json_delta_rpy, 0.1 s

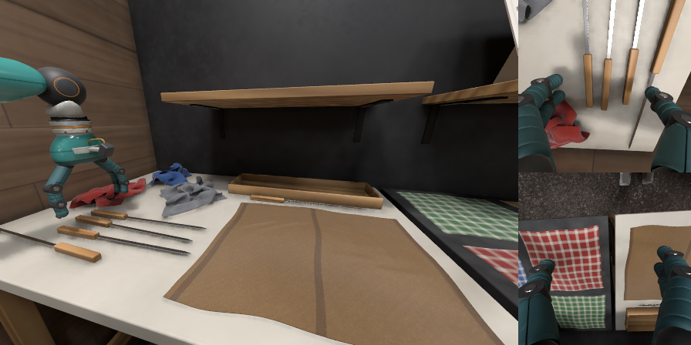R 354 -301 205, 1 0 -100, 1 100 0, 126, tips 0 -75 146, 12 74 147, -12 74 147. L 474 485 74, 2 1 -100, -100 1 -2, 105, tips 0 62 146, 12 -60 147, -12 -60 147. Base. Head 13 17. Camera 199 21 248, 93 22 -29, 23 -97 0

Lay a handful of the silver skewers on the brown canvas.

{"left": {"rotation": {"roll": 0.2, "pitch": 0.0, "yaw": 0.2}, "grip": 0.84}}
